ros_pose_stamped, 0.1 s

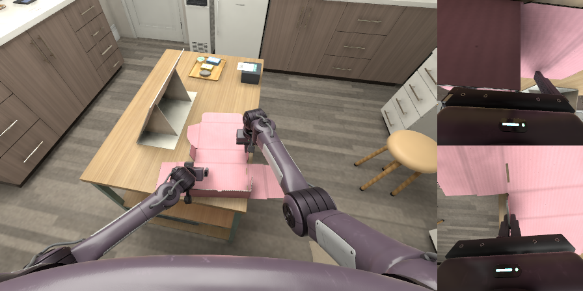R 614 -113 847, 5 -1 -100, 1 100 -1, 2. L 522 124 818, 61 -1 -79, 1 100 0, 110. Base. Camera 124 2 1563, 58 2 -82, 3 -100 0
right_pose: {position: {x: 0.6139, y: -0.1131, z: 0.8471}, orientation: {x: 0.007, y: 1.000, z: -0.003, w: 0.025}}
right_gripper: {position: 0.0020}
left_pose: {position: {x: 0.5221, y: 0.1241, z: 0.8184}, orientation: {x: 0.005, y: 0.947, z: -0.002, w: 0.321}}
left_gripper: {position: 0.1100}
base: {forward: 0.0000, left: 0.0000, turn_left: 0.000}

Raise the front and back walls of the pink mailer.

right_pose: {position: {x: 0.6072, y: -0.1140, z: 0.8522}, orientation: {x: 0.007, y: 0.994, z: -0.003, w: 0.106}}
right_gripper: {position: 0.0000}
left_pose: {position: {x: 0.5208, y: 0.1255, z: 0.8053}, orientation: {x: 0.007, y: 0.945, z: -0.002, w: 0.326}}
